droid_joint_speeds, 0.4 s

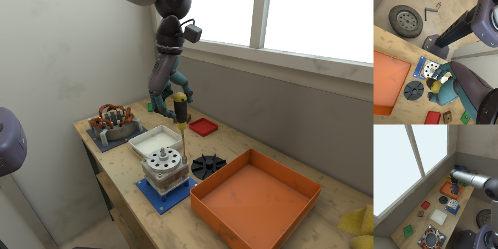R joints 25 33 -6 81 4 75 161, 505 -248 1122, 47 -5 -88, -85 22 -47, 43, tips 15 18 124, 24 76 125, 6 76 125, -10 40 66, -21 39 59. Torso joints 798. Base. Camera 221 -652 1360, 51 69 -51, 78 -62 -5

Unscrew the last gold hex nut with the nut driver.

[-0.01, 0.01, -0.01, 0.00, 0.02, 0.00, 0.09, 0.55, 0.000, 0.000, 0.000, 0.000, 0.000, 0.000, 0.000, 0.000, 0.000, 0.000, 0.000, 0.000, 0.000, 0.000, 0.000, 0.000, 0.000, 0.000, 0.000]
